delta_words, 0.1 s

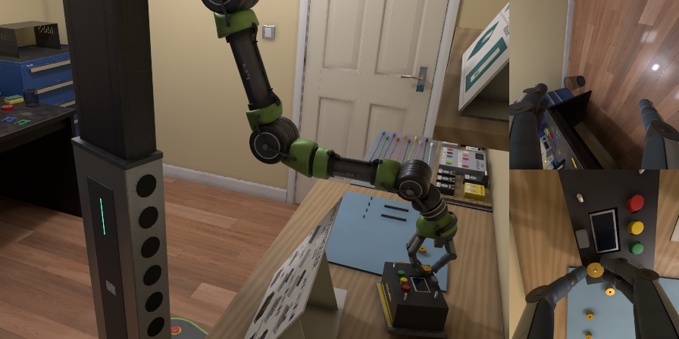R 443 669 948, 0 100 1, -99 0 17, 19, tips 0 -19 145, 12 17 146, -12 18 146. L -613 702 1833, 5 74 67, -12 67 -73, 126, tips 0 75 145, 12 -74 147, -12 -74 147. Base. Camera 1620, 1 41 91, 100 -3 0

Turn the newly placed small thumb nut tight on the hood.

R up 2 away 1 ccw 27 open 4t500498500i500502500m500502500 L right 0 tipaway 0 B500500500
